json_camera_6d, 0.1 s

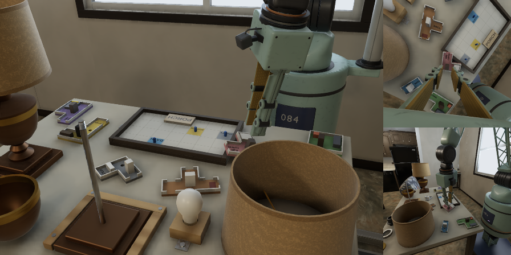R 150 -14 801, -9 79 61, -14 -62 77, 30. Camera 492, -3 -87 -50
{"arm": {"position": [0.150, -0.014, 0.801], "rotation": [-0.985, 0.018, -0.169, -0.144, -0.618, 0.773], "gripper": 0.030}}

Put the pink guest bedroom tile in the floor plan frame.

{"arm": {"position": [0.150, -0.013, 0.802], "rotation": [-0.986, 0.021, -0.166, -0.144, -0.612, 0.778], "gripper": 0.030}}
